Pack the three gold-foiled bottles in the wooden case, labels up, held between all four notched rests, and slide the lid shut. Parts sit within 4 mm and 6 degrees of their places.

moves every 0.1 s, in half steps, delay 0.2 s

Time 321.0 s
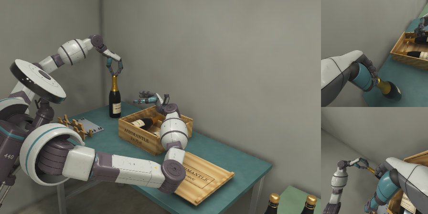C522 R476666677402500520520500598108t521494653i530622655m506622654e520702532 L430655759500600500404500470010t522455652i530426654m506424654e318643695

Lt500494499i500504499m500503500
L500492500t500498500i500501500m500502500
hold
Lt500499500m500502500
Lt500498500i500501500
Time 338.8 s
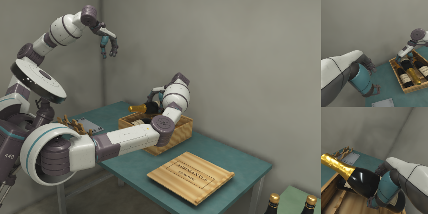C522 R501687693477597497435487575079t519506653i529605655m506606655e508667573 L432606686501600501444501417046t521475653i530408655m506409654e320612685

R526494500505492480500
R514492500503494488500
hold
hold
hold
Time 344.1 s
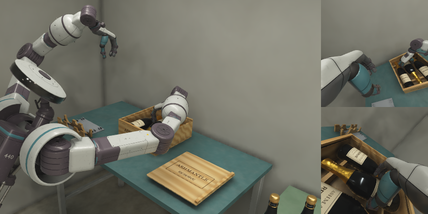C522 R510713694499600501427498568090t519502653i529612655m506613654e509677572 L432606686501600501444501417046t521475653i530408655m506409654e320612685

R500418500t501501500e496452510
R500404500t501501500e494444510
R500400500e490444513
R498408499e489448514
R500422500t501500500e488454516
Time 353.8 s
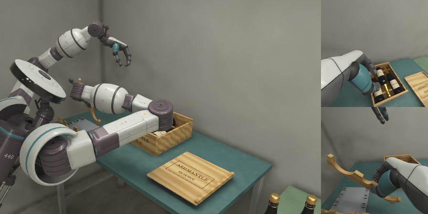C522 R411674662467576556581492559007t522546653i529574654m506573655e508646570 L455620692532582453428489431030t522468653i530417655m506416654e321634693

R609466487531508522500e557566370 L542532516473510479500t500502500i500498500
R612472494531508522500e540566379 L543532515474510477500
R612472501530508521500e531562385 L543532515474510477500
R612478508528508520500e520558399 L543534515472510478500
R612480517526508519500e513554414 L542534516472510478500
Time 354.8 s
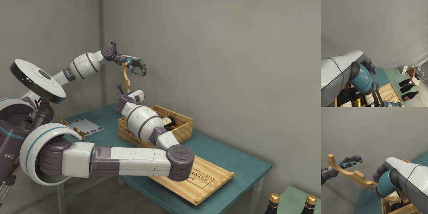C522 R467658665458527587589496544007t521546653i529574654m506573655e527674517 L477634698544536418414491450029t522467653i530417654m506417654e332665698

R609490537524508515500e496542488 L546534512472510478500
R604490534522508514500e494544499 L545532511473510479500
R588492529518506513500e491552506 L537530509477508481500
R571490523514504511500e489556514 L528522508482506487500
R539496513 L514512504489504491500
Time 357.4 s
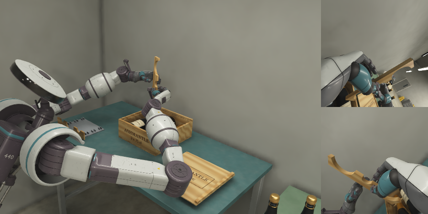C522 R502653677462500592592500538007t521546653i529574654m505573654e525691513 L497644692538500408408495462029t522467653i530417654m506417654e353689694

L506498483
L504500490
hold
hold
L500500500t500497500i500502500m500503500
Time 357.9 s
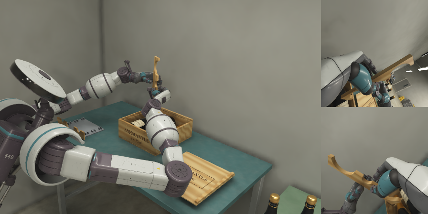C522 R502653677462500592592500538007t521546653i529574654m505573654e525691513 L499644688538500408408495462029t522467653i530417654m506417654e353689694

Lt500496500i500504500m500504500
Lt500496500
Lt500496500i500504500m500504500
Lt500497500i500504500m500504500
Lt500497500m500504500
Rt500521493 Lt500497500i500504500m500504500
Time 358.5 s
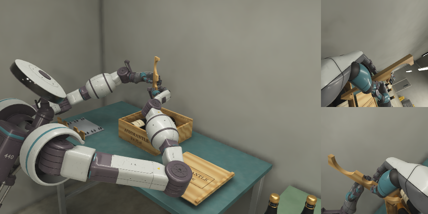C522 R502653677462500592592500538007t521546653i529574654m505573654e525691513 L499644688538500408408495462020t522462653i530422654m506422654e353689694

Lt499497500i500504500m500504500
Lt499497500i500504500m500504500
Lt500496500i500504500m500501500
Lt500501500i500504500m500499500
Lt500496499i500502499m500502499
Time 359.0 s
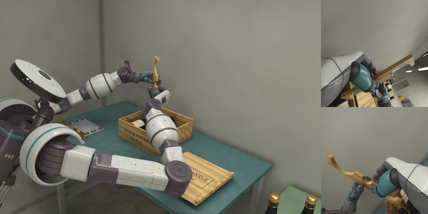C522 R501653677462500592592500538007t521546653i529573654m505573654e525691513 L499644688538500408408495462011t521459653i530427654m506427655e353689694

Lt501488496i500507497m500505498
Lt502478493i499511495m500508497
Lt503477492i499513495
Lm500508497
Li500513495
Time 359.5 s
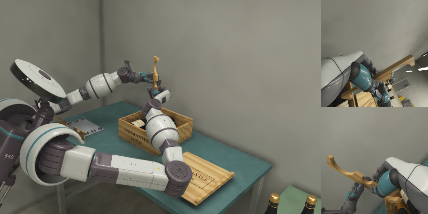C522 R502653677462500592592500538007t521545653i529573654m505573654e525691513 L499644688538500408408495462008t521457653i530429654m506428654e353689694

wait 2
Rt500511496i500493497m500495498
Rt501500500i500499500m500499500
Rt500499500i500501500m500501500
hold
Rt500500499i500501500m500501500
Ri500501500m500502500
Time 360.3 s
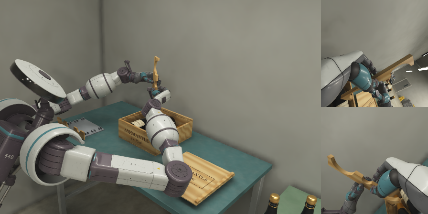C522 R502653677462500592592500538010t521543654i529574654m505574654e525691513 L499644688538500408408495462007t521456653i530429654m505428654e353689694

Rt500496500i500505500m500505500
Rt500490500i500508500m500507500
Rt500491500
Rt500495500i500503500m500502500
Ri501499500
Rt500501500
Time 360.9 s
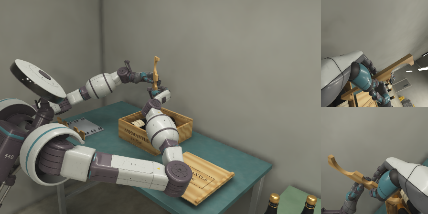C522 R502653677462500592592500538027t521534653i529582654m505581654e525691513 L499644688538500408408495462007t521456653i530429654m505428654e353689694

R504500490
R512500470
R522500445
R530498425e502480417 Lt502479492
R535494416494498494500
R537488414486496484500
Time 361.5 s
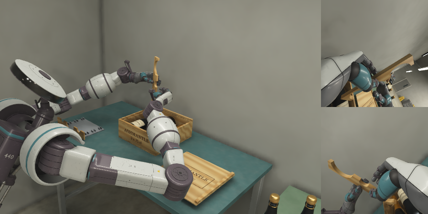C522 R505653669462500593593500538025t521535653i530581654m505581654e525691507 L499645688538500408408495462007t521456653i530429654m505428654e353689694

R535482421479492477500 L498502499503500502500
R532480426474490474500 L496510495511500509500
R533478428472490473500 L492514490518502516500
R532478430472492473500 L491518485524502522500
R532478430472492473500e481432432 L490524482528500527500
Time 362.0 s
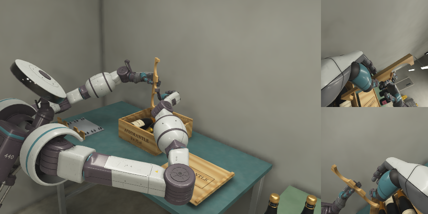C522 R513651649459520589590492543025t521535653i530581654m505581654e525675482 L498646687538506408408493461007t521456652i530429654m505428654e352687694

R530480432470492472500 L490526482530500528500
R529480431471490470500 L489524484530500528500e489434507
R528484432471490470500 L492526483528502527500e495434504
R529484434472490473500 L493526484530502528500e502438501
R528482432472492473500 L494528482529500530500e510444499
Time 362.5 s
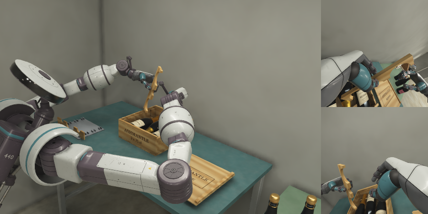C522 R521647631462551577583482553025t521535653i530581654m505581654e520659465 L495654683533536412410482459007t521456652i530429654m505428654e349674696

R528482432472492473500 L495526481529500530500e514444497
R528484432472492473500 L495528481529500530500e515444495
R527484434472490473500 L495526481527500529500e520446494
R528486435470490472500 L497528482527500529500e524450491
R528484435470492472500 L498528480529500530500t501479493m501508496e531450488
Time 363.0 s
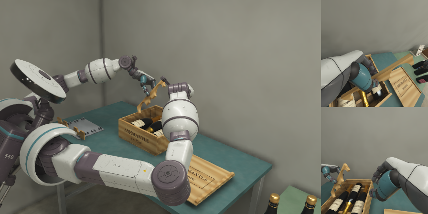C522 R529644612472575560574478563025t521535653i530581654m505581654e517656457 L493662679520562424416470454007t521456652i530429654m505428654e351659696

R527486434472492473500 L498530480529500530500e535448486
R527486434472492473500 L498530477529500530500e536448484
R527486434473492471500 L499528478527500529500e538452484
R527488434470492472500 L499530478528500527500e540454480
R527488434470492472500 L500530481528500527500
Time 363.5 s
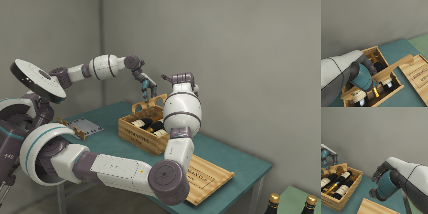C522 R537641594489592537563478574025t521535653i530581654m505581654e515653454 L492671674501581442425462445007t521456653i530429654m506428654e358647693

R524492442473492476500 L499534478530498528500
R520490453479494480500 L499530478530498528500
R513494468485496486500 L499536478526500526500
L501546484521500520500
L501550491513500513500
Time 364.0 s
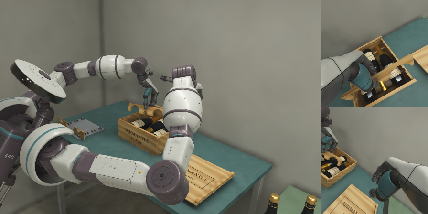C522 R543639578507598517554482582025t521535653i530581654m505581654e514652452 L490680670481591463436460435007t521456653i530429654m506428654e368637688

R501500503 L499544497507500507500e512502496
L499528502
L500510500
hold
hold
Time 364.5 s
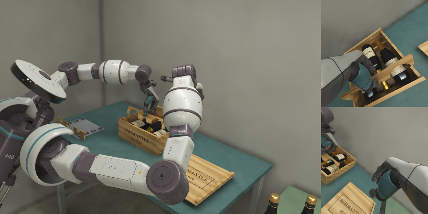C522 R544639577509599515553483583025t521535653i530581654m505581654e514651452 L490690669473592471439460431007t521456653i530429654m506428654e374636686

hold
Re498492496 L499508497
L500516496500502500500
L500522496
L499528497
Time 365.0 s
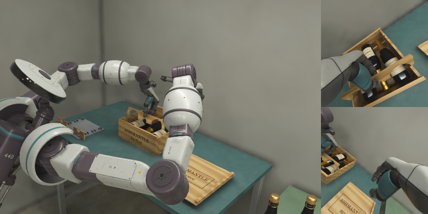C522 R544638577509598515553483583025t521535653i530581654m505581654e514651452 L490691668473592471439460431007t521456653i530429654m506428654e374636686

L500524500
L499518502
hold
hold
hold
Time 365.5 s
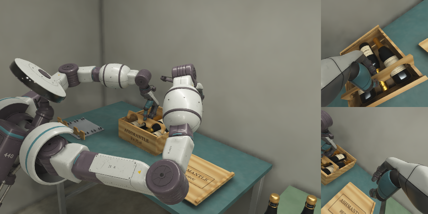C522 R544639577509599515553483583025t521535653i530581654m505581654e513650451 L490697668473592471439460432007t521456653i530429654m506428654e374639686

hold
L498502503
L494504506
L494506506
L496506502
L500508500
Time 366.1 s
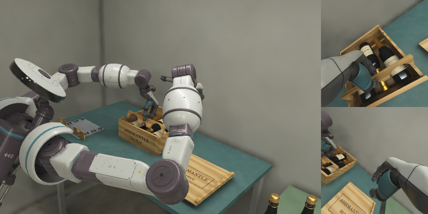C522 R544639577509598515553483583025t521535653i530581654m505581654e513650451 L489697669473592471439460432007t521456653i530429654m506428654e373639687

L500508500502500501500
L502508501
L502506501
L504504505
L506504506
